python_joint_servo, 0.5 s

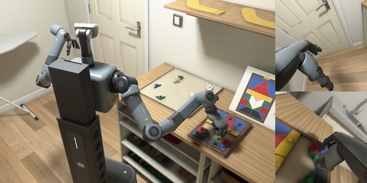R joints -35 42 46 111 18 -105 84, 157 -722 64, -1 0 -100, -49 -87 0, 14, tips 17 25 124, 25 67 125, 6 43 74, -13 40 66. L joints 8 49 31 131 58 -108 16, 450 426 228, 0 0 -100, -100 0 0, 96, tips 17 13 122, 29 -106 123, 6 -107 125, -18 -107 121. Torso joints 575. Base. Camera -998 -796 1105, 74 36 -57, 42 -91 -3
right.servo_j([-0.604, 0.729, 0.797, 1.929, 0.312, -1.824, 1.466])
right.gripper.move(0.014)
right.move_thumb(0.017, 0.025, 0.124)
right.move_index(0.025, 0.067, 0.125)
right.move_middle(0.006, 0.043, 0.074)
right.move_ring(-0.013, 0.040, 0.066)
left.servo_j([0.133, 0.853, 0.541, 2.284, 1.009, -1.889, 0.277])
left.gripper.move(0.096)
left.move_thumb(0.017, 0.013, 0.122)
left.move_index(0.029, -0.106, 0.123)
left.move_middle(0.006, -0.107, 0.125)
left.move_ring(-0.018, -0.107, 0.121)
torso.move(0.575)
base.move(0.000, 0.000, 0.000)

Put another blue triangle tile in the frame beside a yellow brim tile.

right.servo_j([-0.620, 0.740, 0.672, 2.161, 0.359, -1.728, 1.315])
right.move_index(0.026, 0.068, 0.125)
right.move_middle(0.006, 0.044, 0.075)
left.servo_j([0.132, 0.852, 0.541, 2.284, 1.008, -1.888, 0.277])
